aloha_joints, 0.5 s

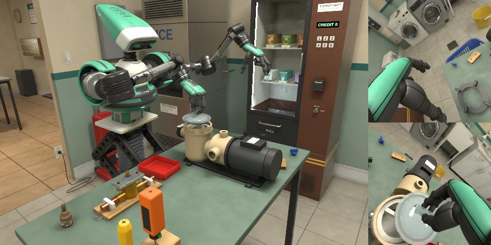R joints 102 30 -83 124 -116 101 -85, 412 -15 247, -1 -1 -100, 99 -11 0, 6, tips 14 32 124, 25 53 126, 5 54 126, -10 43 56, -22 42 51. L joints 88 58 -48 97 69 -95 29, 543 307 369, -1 -1 -100, -100 0 1, 96, tips 15 12 123, 23 -106 124, 6 -106 125, -10 -40 66, -21 -39 60. Torso joints 271. Base. Camera 944 -939 573, -52 79 -33, 84 54 -4
[1.541, 1.017, -0.831, 1.687, 1.209, -1.662, 0.512, 1.00, 0.015, 0.012, 0.123, 0.023, -0.106, 0.124, 0.006, -0.106, 0.125, -0.010, -0.040, 0.066, -0.021, -0.039, 0.060, 1.787, 0.532, -1.448, 2.161, -2.023, 1.766, -1.481, 0.07, 0.014, 0.032, 0.124, 0.025, 0.053, 0.126, 0.005, 0.054, 0.126, -0.010, 0.043, 0.056, -0.022, 0.042, 0.051, 0.271, 0.000, 0.000, 0.000]

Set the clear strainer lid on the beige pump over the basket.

[1.540, 1.016, -0.832, 1.687, 1.208, -1.661, 0.513, 1.00, 0.015, 0.012, 0.123, 0.023, -0.106, 0.124, 0.006, -0.106, 0.125, -0.010, -0.040, 0.067, -0.021, -0.039, 0.060, 1.843, 0.410, -1.541, 2.146, -2.032, 1.774, -1.331, 0.00, 0.017, 0.054, 0.116, 0.022, 0.042, 0.122, 0.006, 0.043, 0.120, -0.011, 0.043, 0.056, -0.021, 0.041, 0.052, 0.272, 0.000, 0.000, 0.000]
